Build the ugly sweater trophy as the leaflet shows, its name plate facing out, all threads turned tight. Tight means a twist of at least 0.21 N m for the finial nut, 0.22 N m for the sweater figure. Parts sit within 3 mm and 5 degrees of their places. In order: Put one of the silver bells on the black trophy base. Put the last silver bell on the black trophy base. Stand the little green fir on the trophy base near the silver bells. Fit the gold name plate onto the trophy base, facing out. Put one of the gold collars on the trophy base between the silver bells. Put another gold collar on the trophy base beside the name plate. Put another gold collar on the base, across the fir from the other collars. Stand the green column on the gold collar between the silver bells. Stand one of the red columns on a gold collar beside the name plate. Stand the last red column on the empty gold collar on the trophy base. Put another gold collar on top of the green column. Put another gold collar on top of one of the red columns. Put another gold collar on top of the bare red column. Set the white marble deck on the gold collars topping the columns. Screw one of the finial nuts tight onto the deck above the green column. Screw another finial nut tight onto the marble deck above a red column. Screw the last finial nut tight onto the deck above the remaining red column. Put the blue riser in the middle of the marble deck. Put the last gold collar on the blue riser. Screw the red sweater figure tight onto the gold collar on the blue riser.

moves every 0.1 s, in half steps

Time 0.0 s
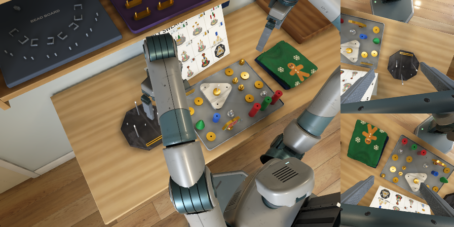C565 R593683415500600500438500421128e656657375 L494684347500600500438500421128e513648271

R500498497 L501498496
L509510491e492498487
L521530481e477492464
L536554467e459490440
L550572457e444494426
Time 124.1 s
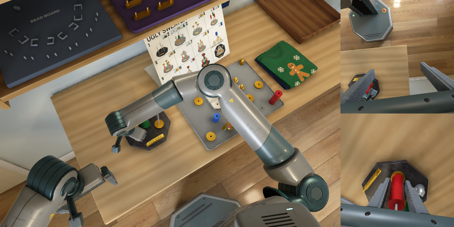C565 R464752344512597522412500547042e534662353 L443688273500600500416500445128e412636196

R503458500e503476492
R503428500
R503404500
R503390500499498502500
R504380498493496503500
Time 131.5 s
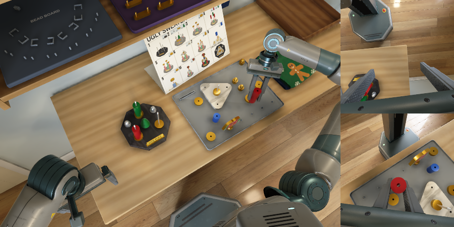C565 R588737377490589456403501523030e667683360 L443688273500600500416500445128e412636196

R364460468499530502500
R364460468500530503500
R364460468500530503500e430464536
R365458469500528503500e427460534
R365458469499528502500e420458534
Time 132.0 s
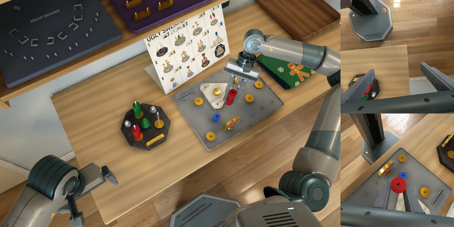C565 R562729372482589459409501542030e653676368 L443688273500600500416500445128e412636196

R365460469499530502500e416460532
R365460469499530502500e413458529
R367460470502530501500
R367460470502528501500
R367460470500528503500
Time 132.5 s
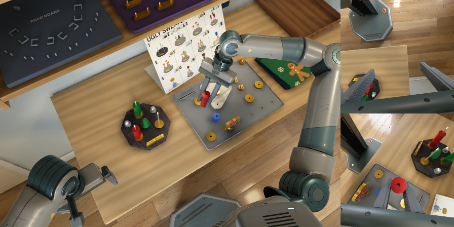C565 R530720365473589464421501561030e634667374 L443688273500600500416500445128e412636196

R367460470500530503500e399454512
R366460471500530503500e398450506
R366462471500530503500e394450501
R367472470500530503500e391456499
R369486471502530501500e389464495
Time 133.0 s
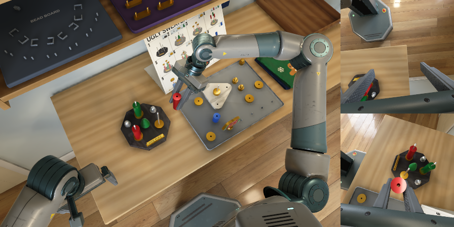C565 R504714359466589470435501576030e612657376 L443688273500600500416500445128e412636195

R381500475502526501500e397474493
R402512480502522501500e414484493
R433514484500516503500e440492495
R466510493
hold
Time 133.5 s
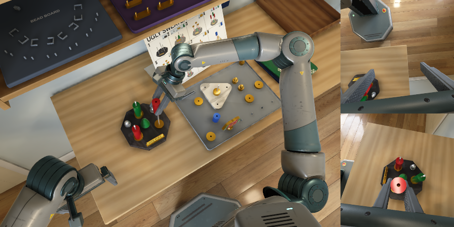C565 R484716355462589476447500585030e595652374 L443688273500600500416500445128e412636195

hold
R503498500
hold
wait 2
R506498499
hold
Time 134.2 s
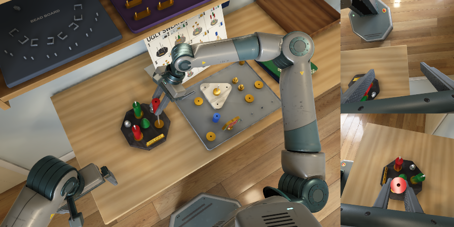C565 R484716355462589476447500585030e595652374 L443688273500600500416500445128e412636195

hold
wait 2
R503504500
R503510500
R503514500
R501516498
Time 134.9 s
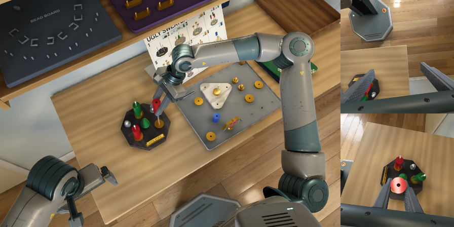C565 R484717355462589476447500585030e596653375 L443688273500600500416500445128e412636195

R501514498
R501514498
R503514500
R503514500
hold
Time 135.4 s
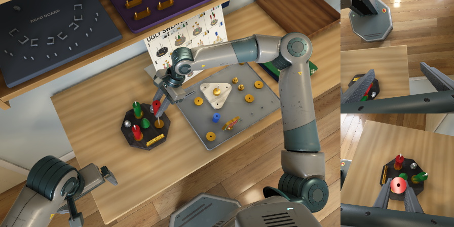C565 R484720355462589476447500585030e595655375 L443688273500600500416500445128e412636195

R503504500
hold
hold
hold
R501522498
R501546498
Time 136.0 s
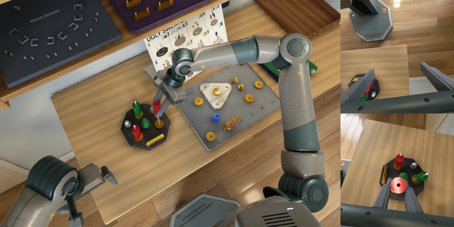C565 R484722356462589476447500585030e595656376 L443688273500600500416500445128e412636195

R502570497
R503580500e491536513
R503582500e489536512
R503580500
R504568498
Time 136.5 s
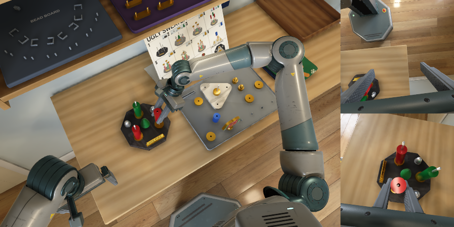C565 R484737356462589476447500585030e594663378 L443688273500600500416500445128e412636195

R503552500
R503536500
R503528500
hold
R501506498
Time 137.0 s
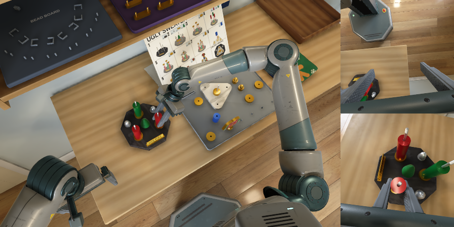C565 R484747355462589476447500585030e593667379 L443688273500600500416500445128e412636195

hold
hold
R503500500500500500522
hold
hold
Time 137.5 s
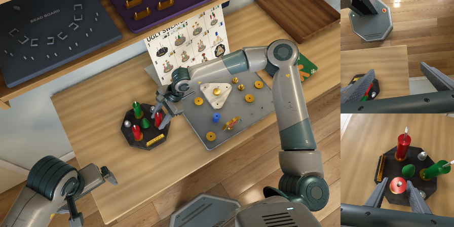C565 R484748356462589476447500585052e593668379 L443688273500600500416500445128e412636195

hold
R515492506500498500500
R539484520500496500500
R571480538500490500500
R600484549500482500500e590518505
R621494554500476500500e604526502
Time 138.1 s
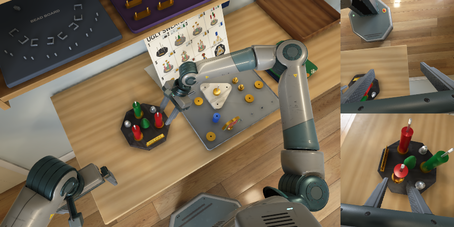C565 R494745361463589474443500582052e603669380 L443688273500600500416500445128e412636195

R631504551500472500500e609532498
R637510535500470500500e605532493
R638512509498468499500
R631512475498466499500
R617510435498466499500
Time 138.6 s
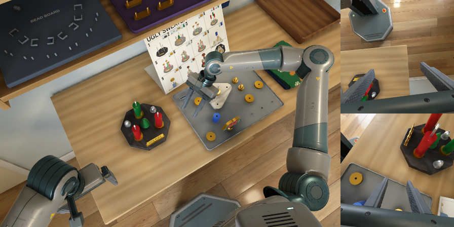C565 R522747366469589466426500567052e627675378 L443688273500600500416500445128e412636195

R601510405501468498500e570508481
R588510389501470498500
R574508391501474498500
R561506406498478499500
R543504432498484499500
